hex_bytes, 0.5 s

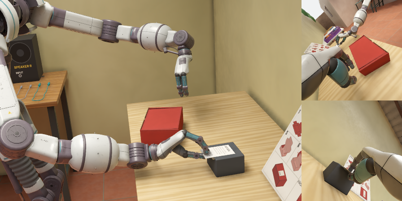R 134 744 1402, 87 45 -19, 47 -88 8, 2, tips 21 46 154, 30 69 155, 6 67 154. L 101 670 1895, 6 100 -3, 14 2 99, 29, tips 21 -33 153, 30 -82 154, 5 -83 154. Base. Camera 823, -3 35 94, 100 8 0

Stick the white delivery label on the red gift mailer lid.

800800800800800800FFF8078637DD7F87B67E28007DF7F4800800800800800800C26800800800800800800800800800800800800
